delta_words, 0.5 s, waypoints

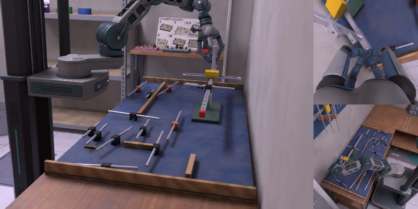R 271 270 1637, 20 91 -37, 12 35 93, 15, tips 0 -17 157, 16 0 157, 0 17 157, -16 0 157. Base. Camera 445, 1 29 96, 100 -3 0

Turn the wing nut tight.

R right 5 down 25 near 10 tipnear 2 ccw 8 tipleft 4 close 2t500502500i500500501m500500501r500500501 B500500500
